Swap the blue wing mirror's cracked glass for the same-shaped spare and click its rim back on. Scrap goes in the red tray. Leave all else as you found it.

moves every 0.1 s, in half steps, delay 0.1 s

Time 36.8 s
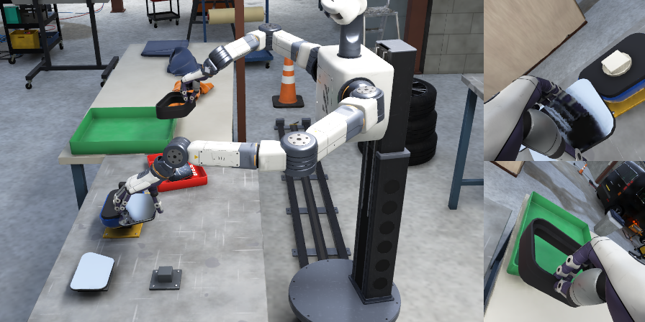C527 R443700766485599505406484529000t515541624i524552626m506553625r490543556l478542551e525653824 L420713593490599500599510499095t515511623i521400625m504402625r488401621l472406608e531668581

L444500596
Ri489466478 L444502596e440494571
L447506589e446492572
L453510580
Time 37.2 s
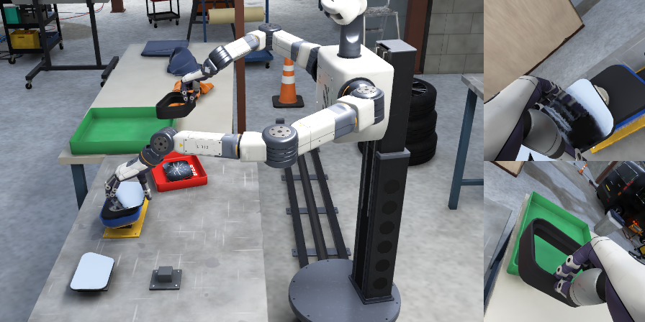C527 R443700766485599505406484529000t515541624i524552626m506553625r490543556l478542551e525653824 L408714613490599500599510499095t515511623i521400625m504402625r488401621l472406608e520667595

L462512563
L472512548
L483508528
hold
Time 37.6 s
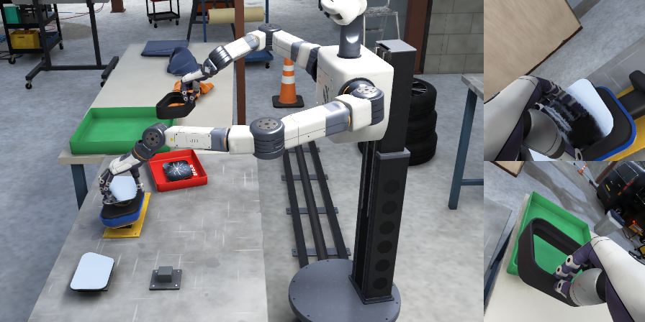C527 R443700766485599505406484529000t515541624i525552626m506553625r490543556l478542551e525653824 L403716622490599500599510499094t515511623i521400625m504402625r488401621l472406608e514668605

hold
hold
hold
Lt500487503r500503501
L500508500498500498500
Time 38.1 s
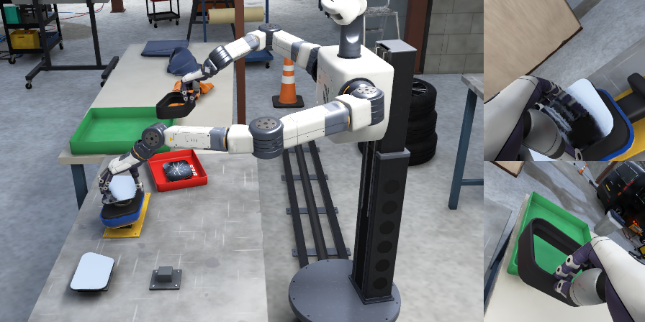C527 R443700766485599505406484529000t515541624i525552626m506553625r490543556l478542551e525653824 L403716621489599500599511499094t515511623i521400625m504402625r488401621l472406608e514668605

L496520499495500493500
L496528501495502493500
L496524501
L500518500498500500500
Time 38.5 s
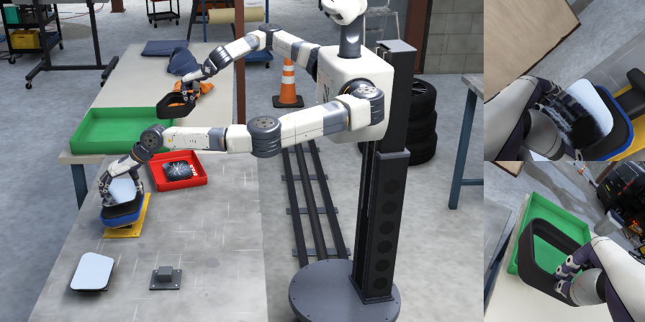C527 R443700766485599505406484529000t515541624i525552626m506553625r490543556l478542551e525653824 L403720622493600498600507498093t515510624i521401625m504402625r488401622l472406608e512669610

L500514500
L500510500
L500506502
hold
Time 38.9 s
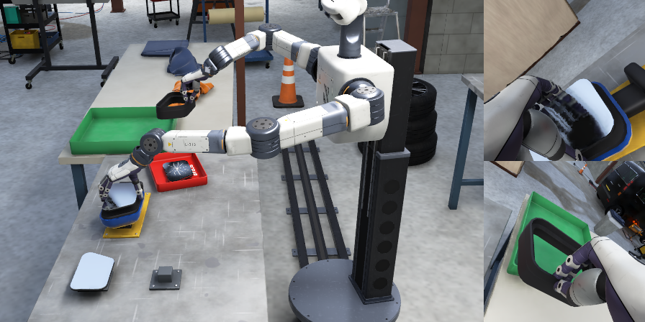C527 R443700766485599505406484529000t515541624i525552626m506553625r490543556l478542551e525653824 L403723621493600497600507498093t515510624i521401625m504402625r487401622l472406608e512670610

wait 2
Lt500494502i500503501m500503501r500501500
L500502500t500501500i500501500m500501500r500501500
Lt500502499i500498500m500498500r500498500l500498499
Lt500504498i500496500m500496500r500496500l500496498
Lt500509495i500489496m500486497r500487498l500489495
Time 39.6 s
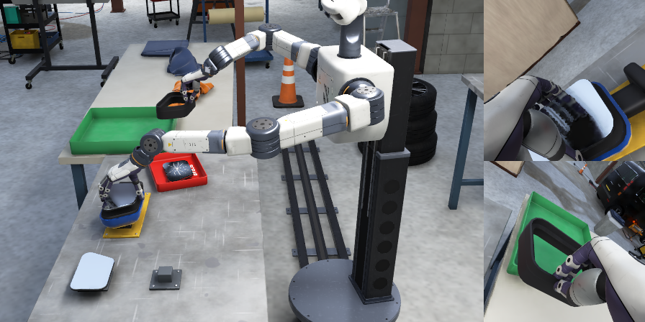C527 R443700766485599505406484529000t515541624i525552626m506553625r490543556l478542551e525653824 L403723621493600497600507498096t515513623i521399625m503401625r487400622l472406608e512670610

Lt500508495m500488497r500489498l500487493
Lt500502498i500495497m500492498r500493498
Lt501497502
Lt502497502
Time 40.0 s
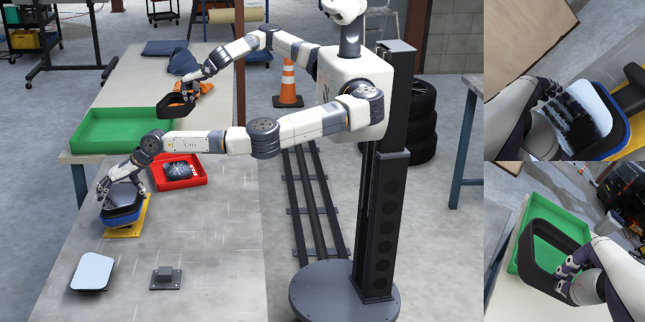C527 R443700766485599505406484529000t515541624i525552626m506553625r490543556l478542551e525653824 L403723621493600497600507498096t515519619i521390621m503389622r487389620l473396602e512671610

Rt510548467i489465478 Ll499497498
Lt499499500m501501500
hold
hold
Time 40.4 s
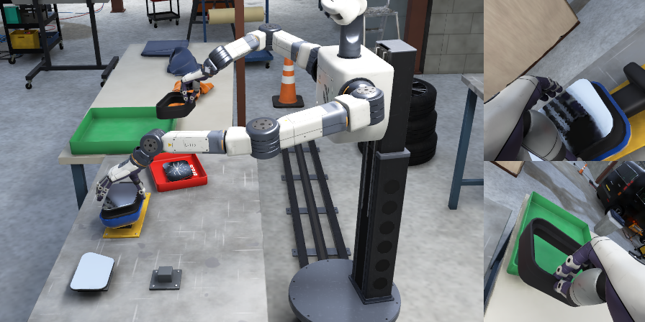C527 R443700766485599505406484529000t515541624i524552626m506553625r490543556l478542551e525653824 L403723621493600497600507498096t516516621i521390621m504389623r487389619l473395602e512670610

hold
L500488500
L500468500
L505444495l499497498
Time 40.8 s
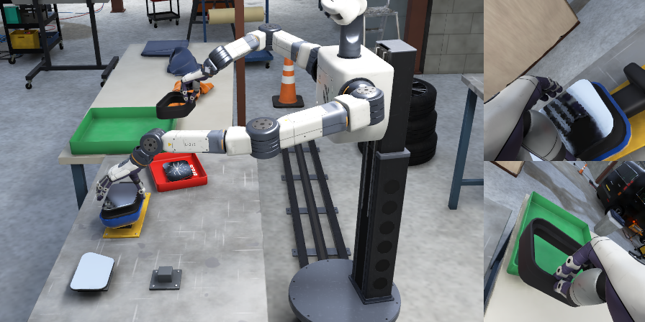C527 R443700766485599505406484529000t515541624i524552626m506553625r490543556l478542551e525653824 L403721621493600497600507498096t515516621i521390621m504389623r487389619l473395602e512669610

L513430484
L526430464502500500500
L539438444504500503500e541472421
L548454431504502503500e552482415
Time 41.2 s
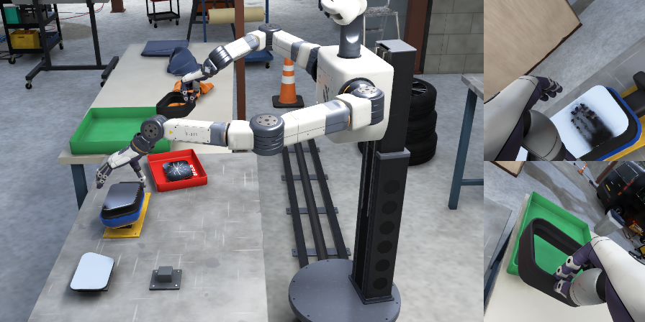C527 R443700766485599505406484529000t515541624i524552626m506553625r490543556l478542551e525653824 L408707614491600498600509499096t515516621i521390621m504389623r487389619l472394601e516664600

L549464433504502503500e549484423
L541472444502502502500
L531476456502500502500
L521482471
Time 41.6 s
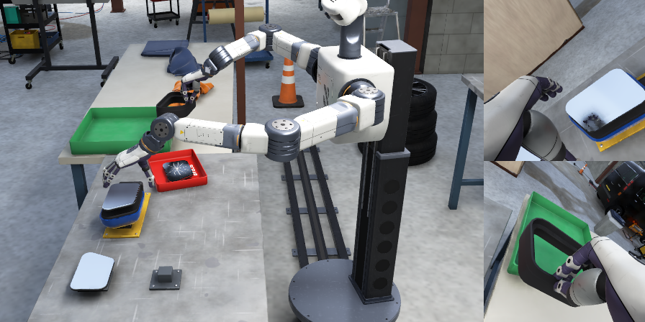C527 R443700766485599505406484529000t515541624i524552626m506553625r490543556l478542551e525654824 L415702604490599500599510498096t515516621i521390621m504389623r487389619l472394601e525662587

L511492483
hold
Ll500498498
hold
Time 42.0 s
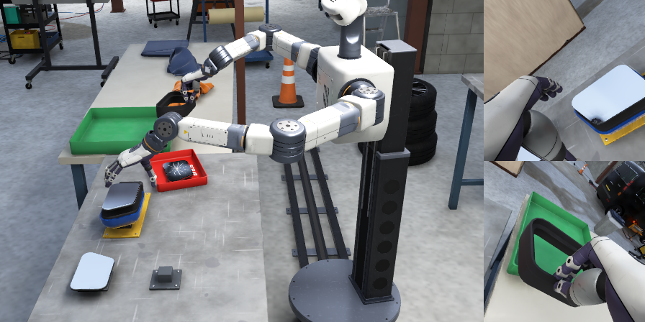C527 R443700766485599505406484529000t515541624i524552626m506553625r490543556l478542551e525654824 L416701602490599500599510498096t515516621i521390621m504389623r487389619l472394601e526661586

B500500501
L502500500 B500500508
B500500522
B500500538
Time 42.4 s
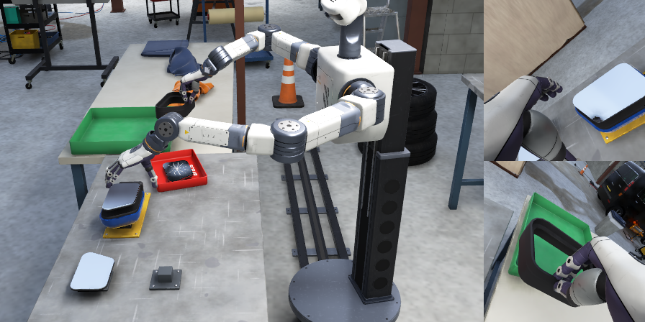C527 R441700760485599504404484525000t515541624i524552626m506553625r490543556l478542551e522654822 L421700595490599499599510502096t515516621i521390621m504389623r487389619l473395602e529661584

B500500552
B500500562
B500500570
B500500574
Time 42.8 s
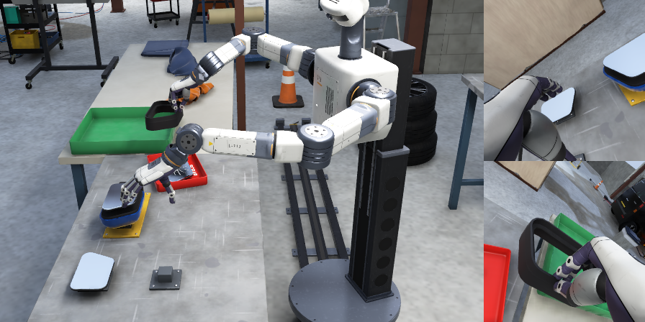C527 R433700734485599502402484509000t515541624i524552626m506553625r490543556l478542551e502654807 L439701568490599498598510518096t515516621i521390621m504389623r487389619l473395602e550661574

B500500573
B500500570
B500500562
B500500551
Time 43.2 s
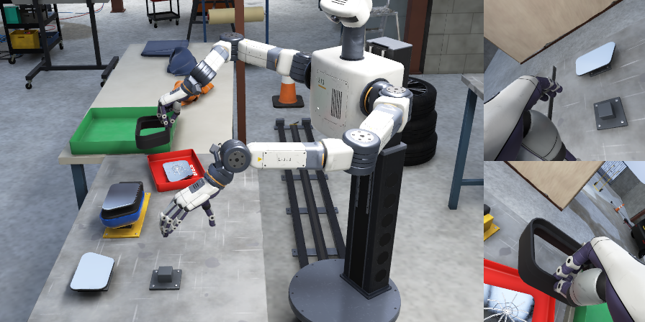C527 R430700701484599499402484490000t515541624i524552626m506553625r490543556l478542551e482654786 L469701539490599496592510537096t515516621i521390621m504389623r487389619l473395602e577661567

B500500539
B500500522
hold
hold
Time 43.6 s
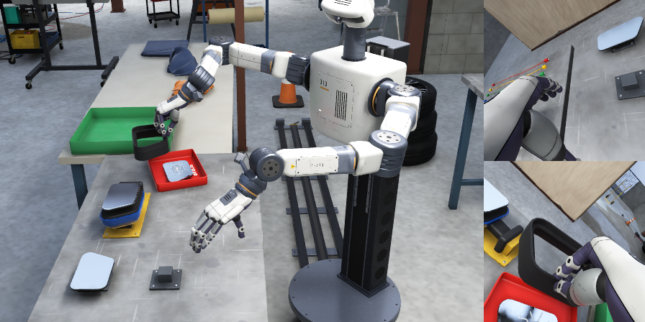C527 R430700688484599498403484482000t515541624i524552626m506553625r490543556l478542551e476654776 L482701530491599495589510544096t515516621i521390621m504389623r487389619l473395601e587661565

hold
hold
hold
R497498473500502500500
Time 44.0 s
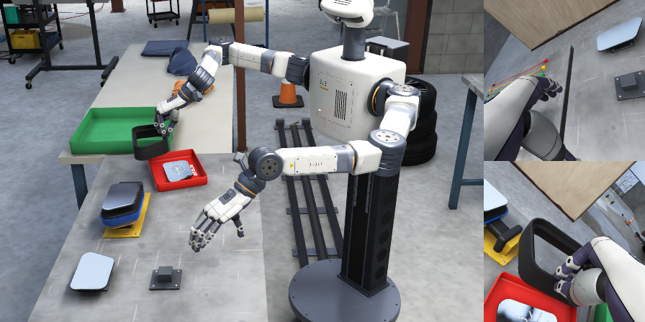C527 R430700688484599497403484482000t515541624i524552626m506553625r490543556l478542551e476654777 L481701530491599495589510544096t515516621i521390621m504389623r487389619l473395601e587661566

R492498447500504500500
R486498415500508500500
R482500397499510502500
R482498387499510502500
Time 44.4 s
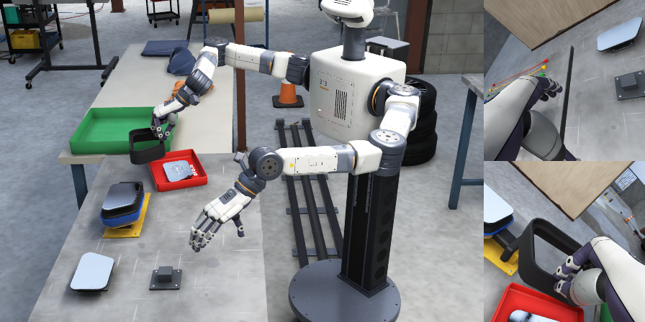C527 R427700672484599498402484487000t515541624i524552626m506553625r490543556l478542551e469652762 L481701530491599495589510544096t515516621i521390621m504389623r487389619l473394601e587661566

R481498384499510502500
R481496384499512502500
R482498383499512502500
R482496383499510502500
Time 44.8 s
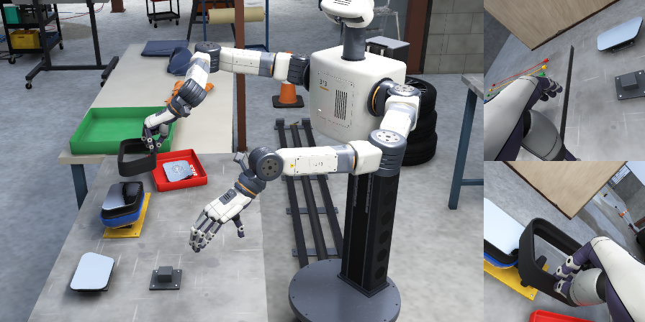C527 R423699652484599499401484494000t515541624i524552626m506553625r490543556l478542551e464650738 L481700530491599495589510544096t515516621i521390621m504389623r487389619l473394601e587661566

R481498381499510502500
R481498381499510502500
R481502384499510502500
R484522397499508502500
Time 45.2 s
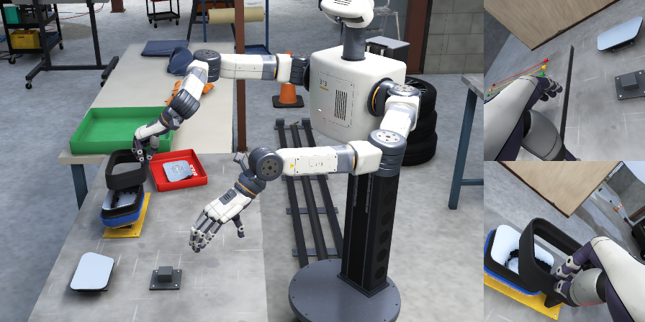C527 R419699627484599499401484501000t515541624i524552626m506553625r490543556l478542551e467651712 L481701530491599495589510544096t515516621i521390621m504389623r487389619l473394601e587661566

R486546418
R490562450500502503500
R493562480
R497548498
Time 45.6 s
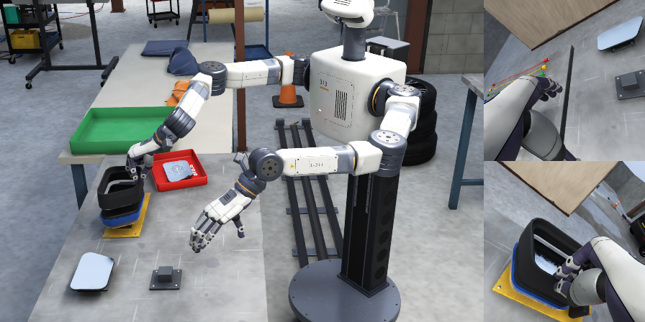C527 R418711618484599500401484503000t515541624i524552626m506553625r490543556l478542551e471657698 L481701530491599495589510544096t515516621i521390621m504389623r487389619l473394601e587661566

R498534503
R499524502
R500520500
R500512500
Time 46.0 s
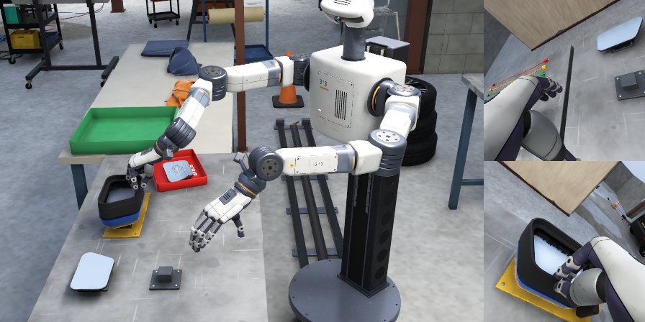C527 R417715618483599500401483503000t515541624i524552626m506553625r490543556l478542551e471660698 L481700530491599495589510544096t515516621i521390621m504389623r487389619l473394601e587661566

hold
hold
hold
Rt504528487i495481491m499487492 L500500500
Rt501500500i500499500m500499500
